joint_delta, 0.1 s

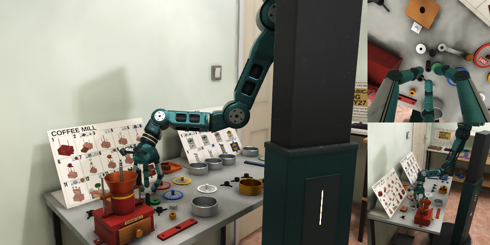R joints -67 14 79 31 -67 127, 198 416 77, 0 0 -100, 42 -91 0, 27, tips 0 -22 153, 19 11 153, -19 11 152. Torso joints 795. Base. Camera -766 576 481, 94 -29 -18, -30 -95 -2

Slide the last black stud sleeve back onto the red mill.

R500503456511536476501i500500500m500500500 B500500500
